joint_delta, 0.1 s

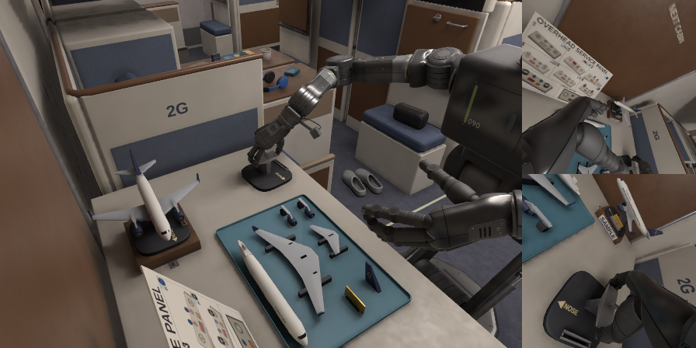R joints 71 60 -70 100 -136 71 -149, 553 -363 72, 2 -33 -95, 99 10 -1, 70, tips 11 4 124, 25 88 126, 7 91 125, -10 40 60, -21 39 55. L joints 63 35 -13 87 81 -76 78, 592 193 366, 7 -98 -16, -93 -13 34, 96, tips 15 12 123, 21 -106 124, 4 -106 125, -13 -107 122, -28 -104 102. Torso joints 277. Base. Camera 928 464 694, -31 -73 -60, -91 41 -3

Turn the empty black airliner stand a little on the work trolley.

R505483502497473546559485t507533496i498485500m498484498r500501498l500500498 L499501501502500500501500t500500500 B500500500
